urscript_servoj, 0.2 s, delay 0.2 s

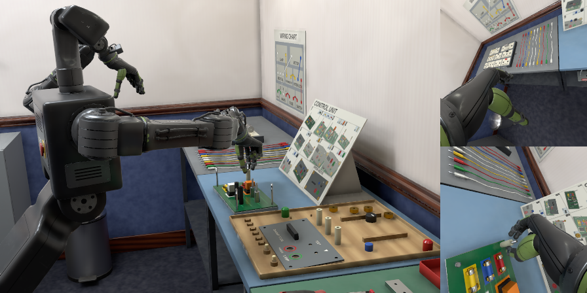R joints 82 -8 -90 52 60 -54 32, 601 149 69, 5 -6 -100, 82 57 1, 24, tips 15 27 124, 24 66 125, 6 67 126, -10 41 65, -22 40 59. L joints 109 103 -64 117 86 -100 30, 300 501 321, -1 0 -100, -94 -35 1, 96, tips 15 12 123, 21 -106 124, 4 -106 125, -13 -107 122, -28 -104 102. Torso joints 355. Base. Camera -176 -1339 579, 40 88 -25, 90 -42 -5
servoj([1.4275, -0.1335, -1.5722, 0.9070, 1.0484, -0.9430, 0.5566]) # right
rq_move(191) # right
set_thumb([0.015, 0.027, 0.124]) # right
set_index([0.024, 0.066, 0.125]) # right
set_middle([0.006, 0.067, 0.126]) # right
set_ring([-0.010, 0.041, 0.065]) # right
set_little([-0.022, 0.040, 0.059]) # right
servoj([1.8943, 1.8030, -1.1197, 2.0416, 1.5022, -1.7439, 0.5178]) # left
rq_move(0) # left
set_thumb([0.015, 0.012, 0.123]) # left
set_index([0.021, -0.106, 0.124]) # left
set_middle([0.004, -0.106, 0.125]) # left
set_ring([-0.013, -0.107, 0.122]) # left
set_little([-0.028, -0.104, 0.102]) # left
set_torso([0.355])
set_base([0.000, 0.000, 0.0000])

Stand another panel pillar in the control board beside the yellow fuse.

servoj([1.5224, -0.0163, -1.5348, 1.0617, 1.1170, -1.0356, 0.5623]) # right
rq_move(187) # right
set_thumb([0.015, 0.026, 0.124]) # right
set_index([0.024, 0.068, 0.125]) # right
set_middle([0.006, 0.067, 0.125]) # right
set_ring([-0.010, 0.040, 0.066]) # right
set_little([-0.021, 0.039, 0.060]) # right
servoj([1.8920, 1.8087, -1.1256, 2.0481, 1.5010, -1.7356, 0.5198]) # left
set_torso([0.357])
set_base([0.000, 0.000, -0.0002])
